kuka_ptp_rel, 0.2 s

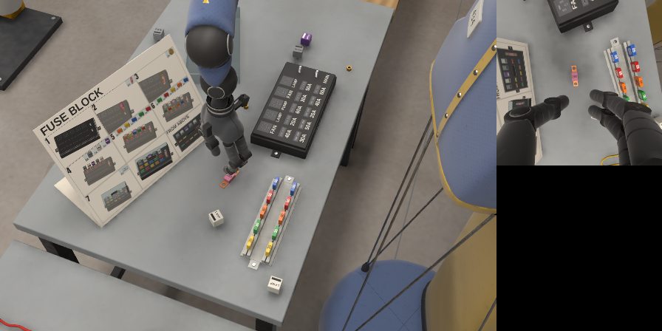R joints 96 23 -125 116 -58 -8 38, 602 -70 141, -1 0 -100, -77 64 0, 34, tips 0 -29 177, 15 27 178, -15 27 178. Torso joints 942. Base. Camera 462 738 1251, 6 -58 -81, -99 -10 0

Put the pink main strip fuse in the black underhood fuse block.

PTP_REL {A1 -2.29, A2 0.40, A3 -0.83, A4 -1.61, A5 1.12, A6 -1.81, A7 -4.46}
GRIP(34.1)
